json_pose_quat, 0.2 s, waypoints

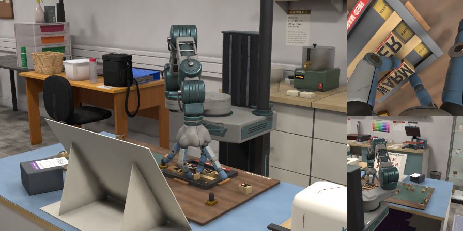R 511 269 48, -1 1 -100, 100 1 -1, 29, tips 0 -24 158, 119 0 143, 0 24 158, -119 0 142. Base. Camera 1594 1189 585, -71 -66 -24, -68 73 -1
{"arm": {"position": [0.511, 0.269, 0.048], "rotation": [0.008, -0.705, -0.709, -0.002], "gripper": 0.029, "thumb": [0.000, -0.024, 0.158], "index": [0.119, 0.000, 0.143], "middle": [0.000, 0.024, 0.158], "ring": [-0.119, 0.000, 0.142]}, "base": [0.000, 0.000, 0.000]}

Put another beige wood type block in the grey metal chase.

{"arm": {"position": [0.511, 0.266, 0.047], "rotation": [0.005, -0.705, -0.709, -0.005], "gripper": 0.014, "thumb": [0.000, -0.021, 0.157], "middle": [0.000, 0.021, 0.156]}}
